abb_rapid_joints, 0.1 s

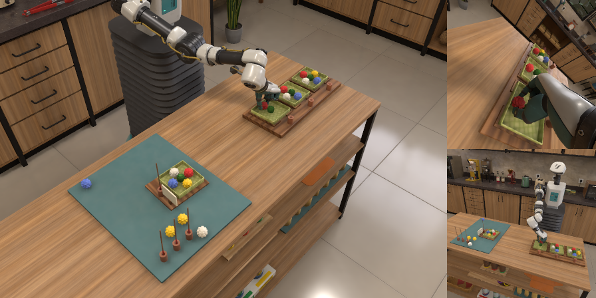R joints 70 -10 43 33 -99 -75, 642 -21 44, 0 1 -100, -3 100 1, 14, tips 16 25 125, 15 65 126, 7 44 64, -10 42 58, -22 42 52. Torso joints 256. Base. Camera 1411 -1082 1095, -48 52 -71, 73 68 0
MoveAbsJ [69.6,-10.4,42.5,32.6,-98.8,-75.3], vmax, fine, tool0;
g_MoveTo 14.2;
Set_thumb [15.9,25.2,124.7];
Set_index [15.0,64.6,125.6];
Set_middle [6.9,44.3,64.4];
Set_ring [-10.5,42.4,57.5];
Set_little [-21.9,41.6,52.3];
Set_torso [255.8];
Set_base [0.0,0.0,0.0];

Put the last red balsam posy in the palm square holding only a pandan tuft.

MoveAbsJ [69.6,-10.5,42.6,32.6,-98.8,-75.2], vmax, fine, tool0;
g_MoveTo 0.1;
Set_thumb [16.0,30.8,123.6];
Set_index [16.0,58.7,124.2];
Set_middle [6.9,44.4,64.5];
Set_ring [-10.7,42.7,57.5];
Set_little [-21.5,41.6,52.2];
Set_base [-0.1,0.1,0.0];
